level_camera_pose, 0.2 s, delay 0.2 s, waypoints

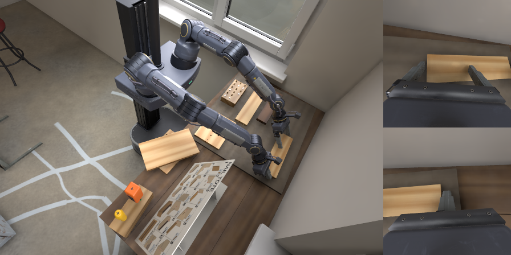R 458 934 336, 54 77 -35, -54 0 -84, 0. L 582 925 539, 43 75 -50, -63 -14 -76, 110. Base. Camera 970, 8 84 53, 100 -9 0
R614734334554577465446500416000 L645731385543575450437486424110 B500500500

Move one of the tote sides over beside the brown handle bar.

R616735336554577465445501417000 L644733383543575450436486424110 B500500501
